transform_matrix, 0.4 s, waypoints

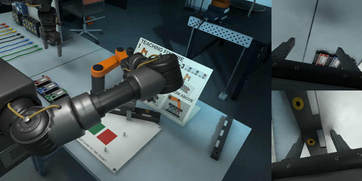R 534 -226 17, 6 3 -100, -89 -45 -7, 70. L 533 341 122, 0 0 -100, 0 -100 0, 110. Base. Camera -106 -649 758, 66 42 -62, 60 -79 10
right matrix: 0.448 -0.892 0.059 0.534 -0.894 -0.447 0.031 -0.226 -0.001 -0.067 -0.998 0.017; gripper: 0.070
left matrix: 1.000 0.000 0.000 0.533 0.000 -1.000 0.000 0.341 0.000 0.000 -1.000 0.122; gripper: 0.110
base: 0.000 0.000 0.000

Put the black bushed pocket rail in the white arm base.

right matrix: 0.450 -0.893 0.004 0.533 -0.893 -0.450 -0.002 -0.226 0.004 -0.002 -1.000 0.016
base: 0.000 0.000 0.001
